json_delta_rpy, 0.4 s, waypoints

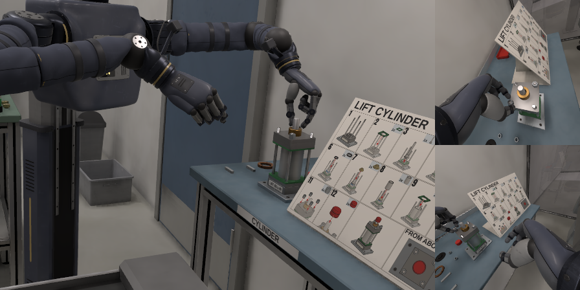R 494 -64 206, 12 70 -71, 99 -17 0, 11, tips 15 28 124, 15 65 125, 6 43 74, -10 40 66, -21 39 59. L 581 191 175, 1 -21 -98, -100 -7 0, 6, tips 15 -32 124, 16 -62 125, 7 -45 63, -10 -43 56, -22 -42 51. Base. Camera 1056 -956 427, -51 82 -26, 83 54 9

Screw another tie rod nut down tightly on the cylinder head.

{"right": {"position": {"x": 0.1, "y": -0.2, "z": -0.1}, "thumb": {"thumb_x": 0.1, "thumb_y": -0.1, "thumb_z": 0.0}, "index": {"index_x": -0.1, "index_y": -0.4, "index_z": -0.1}, "middle": {"middle_x": 0.3, "middle_y": 0.4, "middle_z": -0.3}, "little": {"little_x": -0.6, "little_y": 0.2, "little_z": 0.1}}, "left": {"position": {"x": 1.4, "y": -0.1, "z": -2.6}, "rotation": {"roll": 0.2, "pitch": 0.0, "yaw": 45.8}, "grip": 0.08, "thumb": {"thumb_x": -0.1, "thumb_y": 2.0, "thumb_z": 0.0}, "index": {"index_x": -0.4, "index_y": -1.7, "index_z": 1.1}, "middle": {"middle_x": -0.5, "middle_y": 2.4, "middle_z": 9.2}, "ring": {"ring_x": 0.1, "ring_y": 2.5, "ring_z": 7.3}, "little": {"little_x": 0.6, "little_y": 1.8, "little_z": 5.5}}, "base": {"forward": -0.1, "left": 0.0, "turn_left": 0.0}}
